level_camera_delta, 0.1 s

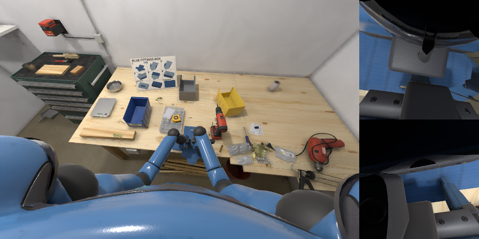R 142 857 332, 10 100 0, 8 -1 100, 86. L 80 855 326, 52 85 -4, -8 0 -100, 0. Base. Camera 1685, 0 83 56, 100 0 0

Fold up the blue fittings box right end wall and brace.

R501503500499500500508 L500503500500500500500 B500500500
